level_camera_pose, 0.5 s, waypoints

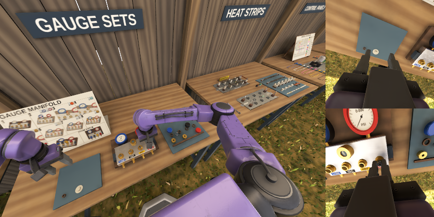R -78 568 290, 0 100 0, 90 0 43, 13. L -430 502 144, 0 100 0, 82 0 57, 50. Base. Camera 645, 0 72 70, 100 0 0
R481642323500600500590500543013 L393625286500600500582500557050 B500500500

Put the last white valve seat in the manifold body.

R481643323500600500590500543009 L392625286
